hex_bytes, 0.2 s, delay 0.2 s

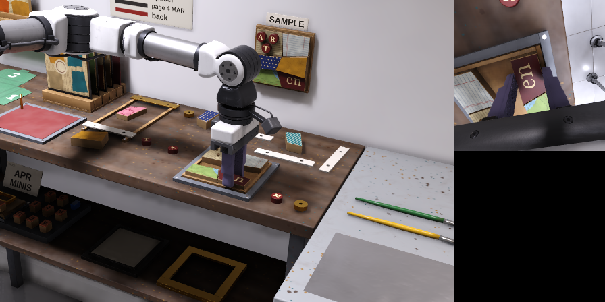R 39 565 1033, 1 100 -1, -47 0 -88, 35. Camera 592, 2 44 90, 100 -5 0

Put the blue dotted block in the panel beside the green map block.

8007FF7DA8008008008B7
